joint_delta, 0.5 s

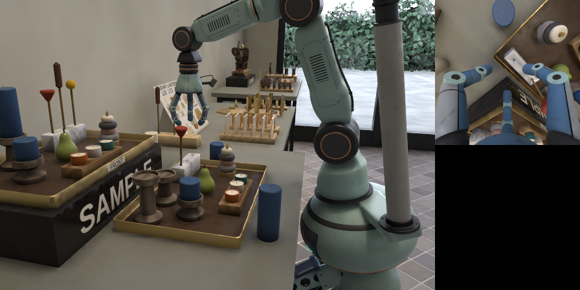R joints 27 2 98 6 70 -116, 386 -182 172, -1 0 -100, 5 100 0, 61, tips 0 -38 146, 33 19 146, -33 19 147. Torso joints 110. Base. Camera 391 941 428, -8 -95 -29, -100 8 1

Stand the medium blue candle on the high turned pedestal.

R626468648528396349500t500500500i500500500m501499500
